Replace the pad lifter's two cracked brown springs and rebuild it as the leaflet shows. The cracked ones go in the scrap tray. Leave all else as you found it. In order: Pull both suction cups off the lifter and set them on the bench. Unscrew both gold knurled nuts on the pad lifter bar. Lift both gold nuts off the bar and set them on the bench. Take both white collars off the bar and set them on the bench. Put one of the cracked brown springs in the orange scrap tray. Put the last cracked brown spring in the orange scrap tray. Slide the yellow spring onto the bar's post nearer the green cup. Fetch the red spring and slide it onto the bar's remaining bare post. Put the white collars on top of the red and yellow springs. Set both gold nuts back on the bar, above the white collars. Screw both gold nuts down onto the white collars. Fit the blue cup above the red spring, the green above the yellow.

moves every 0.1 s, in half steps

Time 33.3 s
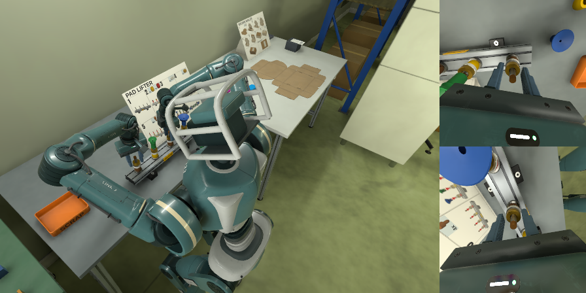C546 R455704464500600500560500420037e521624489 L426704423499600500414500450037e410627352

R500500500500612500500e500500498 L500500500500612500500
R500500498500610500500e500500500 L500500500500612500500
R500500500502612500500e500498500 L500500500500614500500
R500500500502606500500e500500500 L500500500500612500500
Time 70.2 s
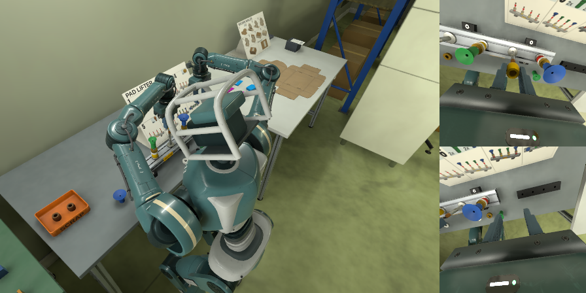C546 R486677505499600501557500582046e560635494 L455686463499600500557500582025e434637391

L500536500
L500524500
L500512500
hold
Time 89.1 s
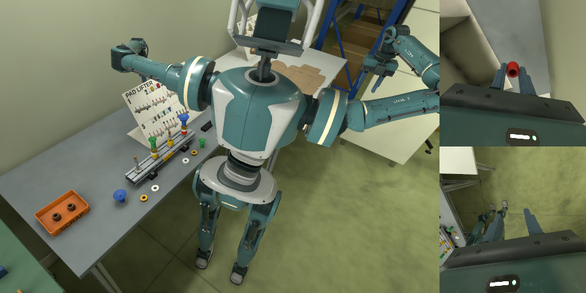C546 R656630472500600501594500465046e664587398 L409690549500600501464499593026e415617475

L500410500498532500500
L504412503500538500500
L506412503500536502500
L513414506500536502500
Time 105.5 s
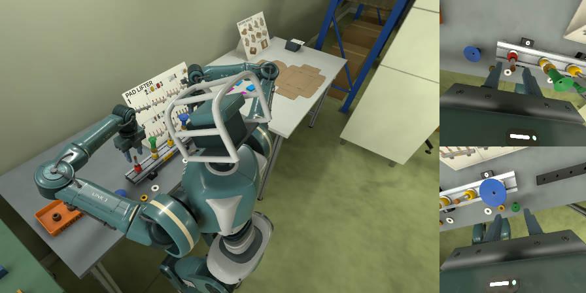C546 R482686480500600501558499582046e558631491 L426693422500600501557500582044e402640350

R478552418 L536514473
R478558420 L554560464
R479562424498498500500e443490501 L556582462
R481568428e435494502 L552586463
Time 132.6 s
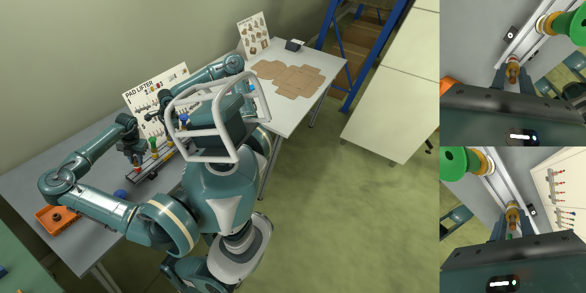C546 R455704463500600500439500579027e522622485 L426705423499600500599501485027e400650352

hold
hold
L500502498500474500500
L500502498500430500500
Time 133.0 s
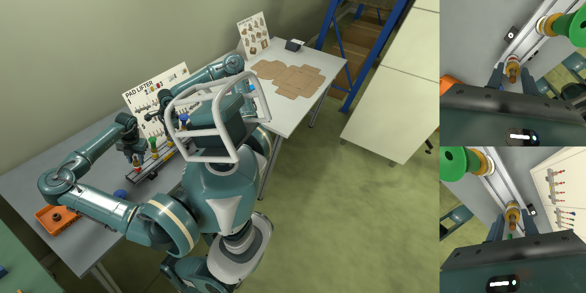C546 R455704463500600500439500579037e522622485 L426704422499600500600501492037e400650352

R500500500500476500500e503510509 L500500500500400498500
R500500500500432500500 L500500500500390498500
R500500500500400500500e504524517 L500500500500388500500e504482499
R500500500500388500500 L500500500500388500500
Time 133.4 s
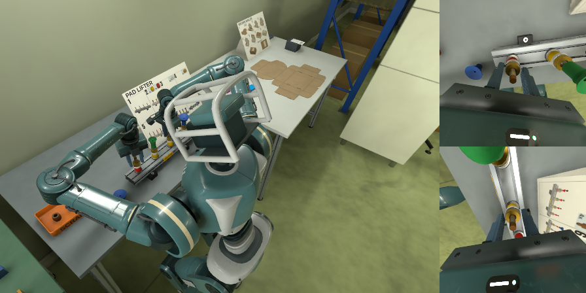C546 R455704463500600500417500555037e522626488 L426704422500600501582500557037e401647351

R500500500500388500500e504524515 L500500500500388500500
R500500500500388500500 L500500500500388498500
R502500502500388500500e502522512 L500500500500388498500
R500500500500388500500 L500500500500388500500
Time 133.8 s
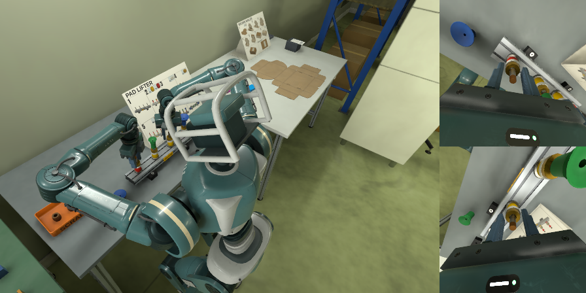C546 R455704463500600500406500465037e523631491 L426704422500600501503499600037e401645351

R500500500500388500500e500520510 L500500500498388500500
R500500500500388500500 L500500500498388500500
R500500500500390500500 L500500500500390500500e508478501
R500500500500390500500e500498498 L500500500500390500500
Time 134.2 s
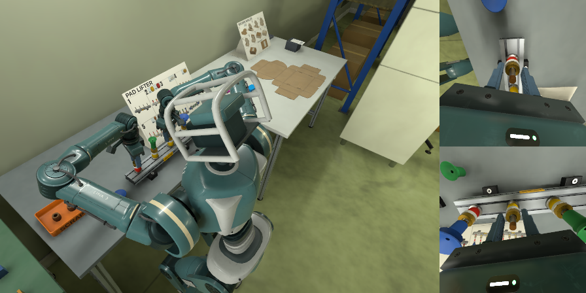C546 R455704463500600500463500407037e523634492 L426704423500600500428500570037e402641352

R500500500500388500500 L500500498500388500500
R500500500500388500500 L500500500500388500500
R500500500500388500500e500500500 L502500500500388500500
R500500500500390500500 L500500500500390500500
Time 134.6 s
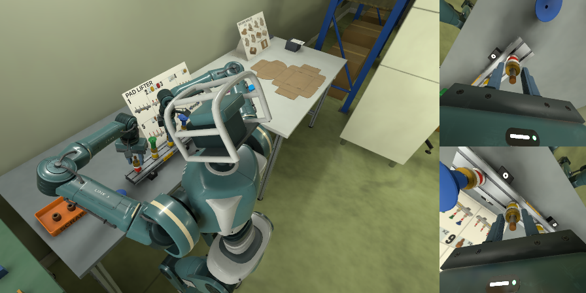C546 R455704463500600501544501410037e523634492 L426704423500600500400500493037e404637352

R500500500500390500500e500496498 L500500500500390500500e510474502
R500500500500388500500 L500500500500388500500
R500500500500388500500 L500500500500388500500
R500500500500388500500e498498498 L500500500500388500500
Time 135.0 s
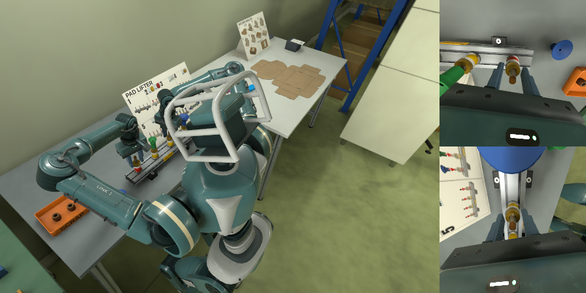C546 R455704463499600501596501473037e523634492 L426704422500600501438500421037e406632352

R500500500500390498500 L500498500500390500500
R500500500500388500500 L500500500498388500500
R500500500500388500500e500498500 L500500500498388500500e519470505
R500500500500390500500 L500500500500390500500
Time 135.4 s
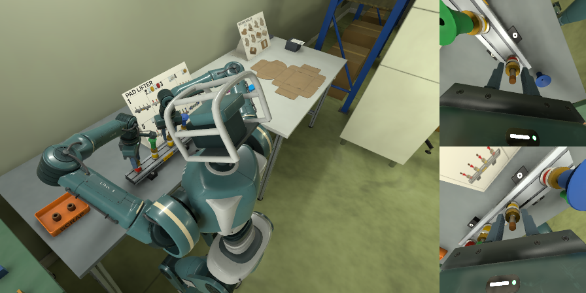C546 R455705463499600500585500553037e523634492 L426704423500600500517500401037e409626353

R500498500500388500500 L500500498500410500500
R500500500500388498500e498494498 L500500500500444500500
R500502500500410498500 L500500502500474500500
R500500500500446500500
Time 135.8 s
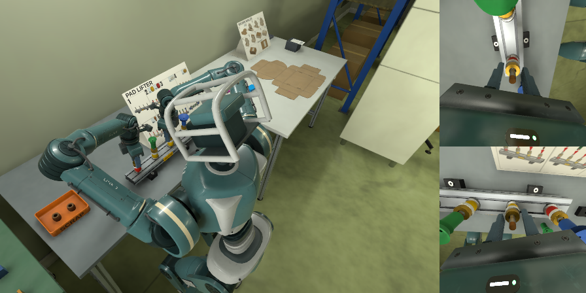C546 R455704463500600500524500597037e523633492 L426704423500600500559501419037e412623353

R500500500500476500500
R500500500500492500500
hold
hold
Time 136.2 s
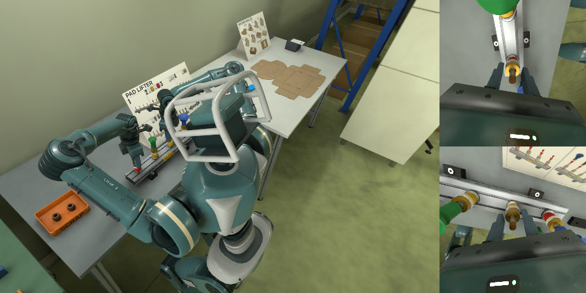C546 R455704463500600500513500599037e523633492 L426704422500600500559500420037e412623353

R500500500500500500463 L500500500500500500463
hold
hold
hold
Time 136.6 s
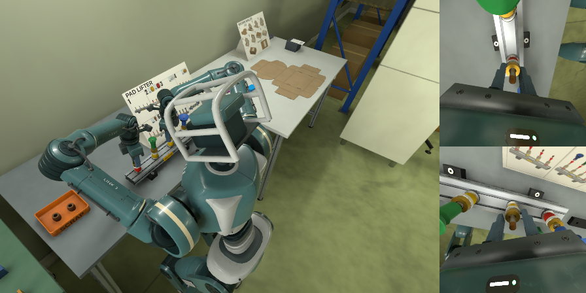C546 R455704463500600500513500599037e523633492 L426704423500600500559501420027e412623353

hold
hold
hold
hold
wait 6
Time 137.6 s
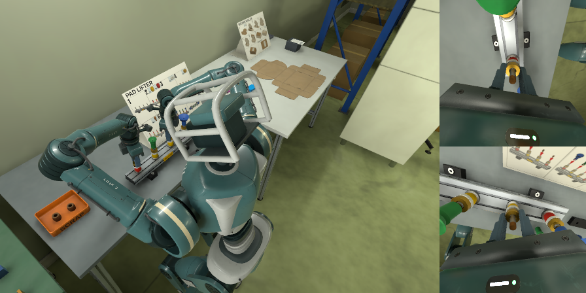C546 R455704463500600500513500599027e523634492 L426704423500600500559501420027e412623353

R500500500500546500500
R500500500500594500500 L500502498500508500500
R500500500500610500500e500480490 L500502498500546500500
R500500500500612500500 L500502500500588500500
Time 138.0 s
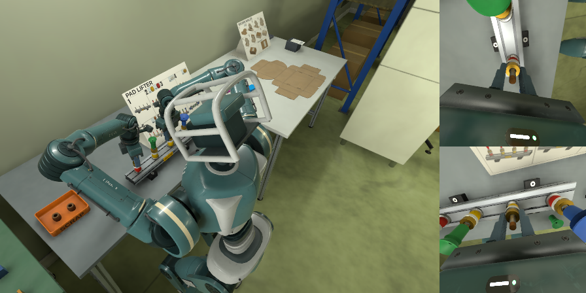C546 R455704463500600500562500578027e522630490 L426704423500600500548501412027e411624353

R500500500500612500500 L500502500500608500500
R500500500500612500500e496480487 L500502500500614500500
R500500500500612500500 L500502500500614500500
R500500500502612500500e498480488 L500502500500612500500e486522496
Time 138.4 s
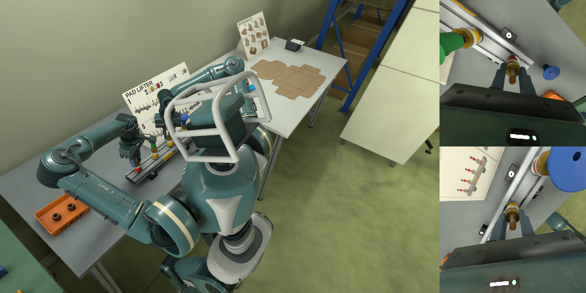C546 R455704463500600500600500506027e522626488 L426704422500600500468500405027e407630352

R500500500502610500500e500496498 L500502500500612500500
R500500500500610500500 L500502500500612500500
R500500500500612500500e499488492 L500500500500612500500
R500500500500614500500e501492496 L500500500500612500500
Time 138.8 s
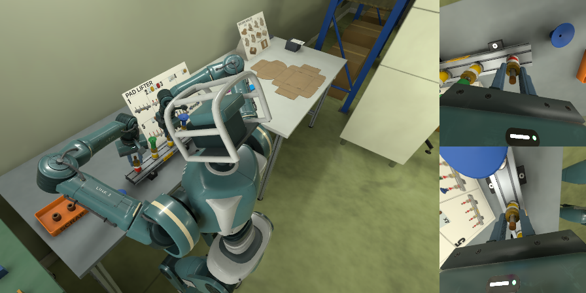C546 R455705463500600501572500431027e522623486 L426704422499600500409499459027e405635352

R500500500500614500500e500496498 L500500500500614500500
R500500500500610500500e500498500 L500500500500612500500
R500500500500610500500e502500500 L500500500500612500500
R500500500500612500500e502500500 L500500500500610498500
